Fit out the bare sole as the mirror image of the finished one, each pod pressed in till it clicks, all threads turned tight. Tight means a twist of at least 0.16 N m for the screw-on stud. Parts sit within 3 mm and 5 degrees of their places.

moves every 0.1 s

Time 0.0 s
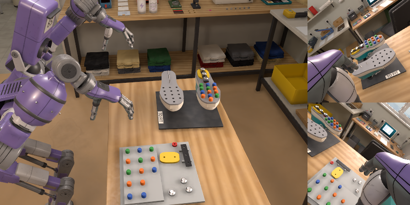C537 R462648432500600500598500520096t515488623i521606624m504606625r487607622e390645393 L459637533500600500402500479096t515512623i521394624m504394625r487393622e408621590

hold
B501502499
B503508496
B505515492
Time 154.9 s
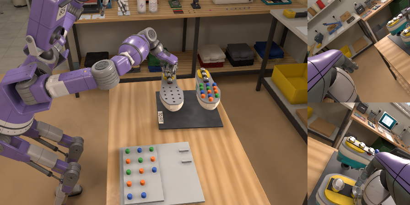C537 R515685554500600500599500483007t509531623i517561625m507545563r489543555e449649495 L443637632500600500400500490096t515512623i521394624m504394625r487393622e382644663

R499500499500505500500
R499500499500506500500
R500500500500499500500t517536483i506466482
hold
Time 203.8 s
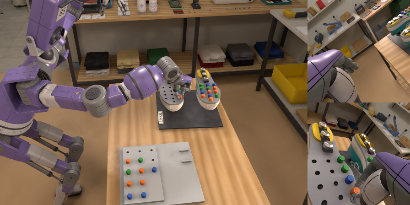C537 R526686512503600503567496574006t515531624i516559626m506545563r490543556e445658464 L443637632500600500400500490096t515512623i521394624m504394625r487393622e382645662

R500505500t505535484i506466481
R500510500t506539480i504462476e500501498
R500514500t511538481m500500499
R501518498t515538481i505464478r500501499
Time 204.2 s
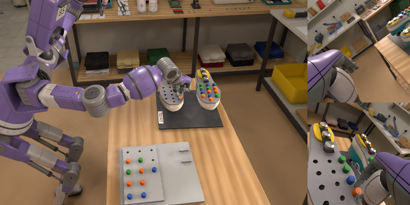C537 R525687513503600503567495574002t507534623i518557625m506545564r490543557e444658463 L442637632500600500400500490096t515512623i521394624m504394625r487393622e382645662

R502521497t512537481
R502521498
R503521497499501502500
hold
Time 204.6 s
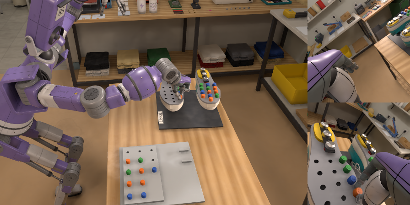C537 R525688513504600504568495573002t505534622i517556625m506545563r490544556e444659463 L442637632500600500400500490096t515512623i521394624m504394625r487393622e382645662

hold
R504510497497500503500t507520494i503480492
R504501497496500504500t501500500i500500501
R503495497t501499500i500501500
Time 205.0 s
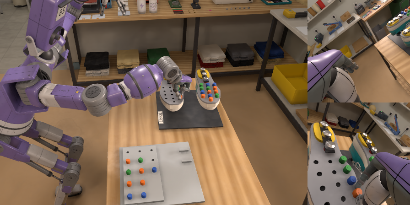C537 R525687513501600501568499574004t504532623i516556625m506545563r490544556e445657465 L443637632500600500400500490096t515512623i521394624m504394625r487393622e382645662

R502491494t501500500i501502500
R497483485t500500499i500502499
R491480474t500498500i500501499
R485487461t503492501i499508500m500500503r500498504
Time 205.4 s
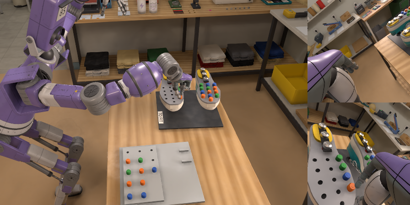C537 R524681507500600500568500573006t505531622i517560625m506545563r490544556e444655462 L443637632500600500400500491096t515512623i521394624m504394625r487393622e382645662

R482499453t507490502i499512501m500499504r500497506e480502461
R481511450501500500500t507492502i499510501m500499508r500497507
R481519451t505496501i499506500m500499507r500499505
R482523453t503498500m500500506r500500504
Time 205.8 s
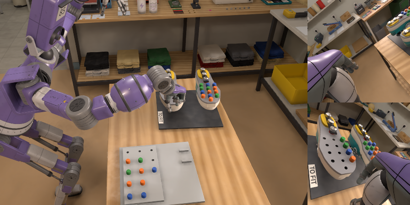C537 R515685486501600501568499573021t513521624i516572625m506543571r490540563e434659445 L443637631500600500400500490096t515512623i521394624m504394625r487393622e382645662

R482524453
R482525453500500500500
R482525453t501500500m500500501
R482525453501500500500e473508478
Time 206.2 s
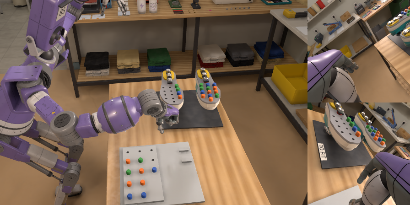C537 R507695465501600501568498573023t514521624i515573625m506543574r490540566e422665433 L443637631500600500400500490096t515512623i521394624m504394625r487393622e382645662

R482525453e474506481
R483524454e476506485
R483524455500500500500
R485525461
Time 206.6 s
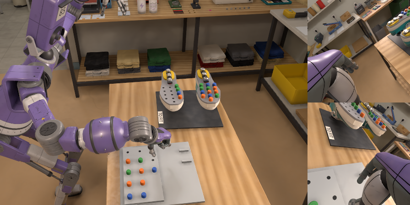C537 R499706445502600502568497573022t515521624i515573625m507543574r490540566e412668426 L443637632500600500400500490096t515512623i521394624m504394625r487393622e382645662

R489522471500500499500
R494513484
R498504494
hold
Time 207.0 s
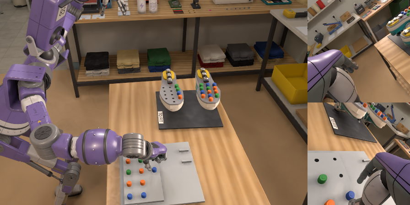C537 R496712436503600502568496573022t515521624i515573625m507543574r490540566e408669424 L443637631500600500400500490096t515512623i521394624m504394625r487393622e382645662

hold
R500508501t500502500i500498500
R500516501t500504500i500496500
R500514500t500504500i500496500
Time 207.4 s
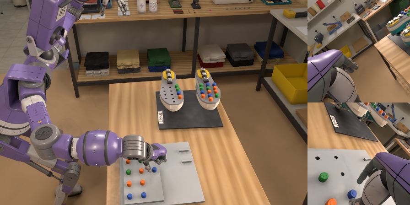C537 R496716437503600502568497573020t515523624i515571625m507543574r490540566e408670424 L443637632500600500400500490096t515512623i521394624m504394625r487393622e382645662

R500509500501499500500t500504500i500496500
R500504500t500503500i500496500
R500502500t500503500i500496500
Rt500503500i500496500
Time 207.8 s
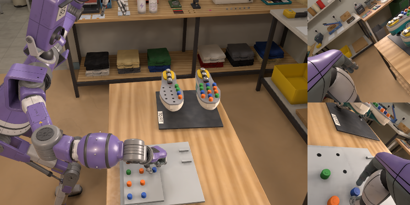C537 R496718437503600503567496574013t515527624i515566625m507543574r490540566e409671424 L443637631500600500400500490096t515512623i521394624m504394625r487393622e382645662

Rt500503500i500496500
Rt500503500i500496500
Rt500504500i500495500
Ri500495500
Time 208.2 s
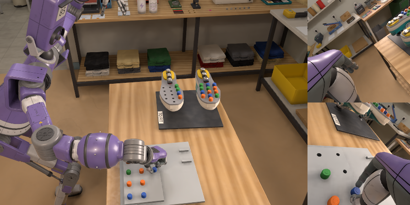C537 R496718437503600503567496574007t515530624i515562625m507543574r490540566e409671424 L443637631500600500400500490096t515512623i521394624m504394625r487393622e382645662

Rt500501500i500499500
Rt500504499i501496498
Rt501509498i502491497m500500497r500500498
Rt501512496i502488496r500500497
